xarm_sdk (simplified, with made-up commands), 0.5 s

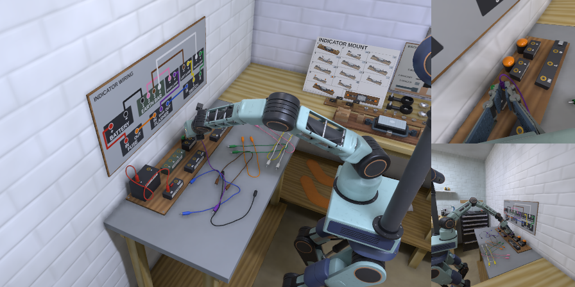R 720 -96 80, 48 -50 -72, -74 -67 -3, 11. Base. Camera 147 967 1009, 31 -71 -63, -92 -40 0
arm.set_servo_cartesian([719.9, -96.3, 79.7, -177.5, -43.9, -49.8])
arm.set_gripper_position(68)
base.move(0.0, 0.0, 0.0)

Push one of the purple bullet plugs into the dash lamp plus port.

arm.set_servo_cartesian([718.3, -92.6, 52.6, -178.2, -41.7, -49.4])
arm.set_gripper_position(0)
base.move(0.0, 0.2, 0.0)
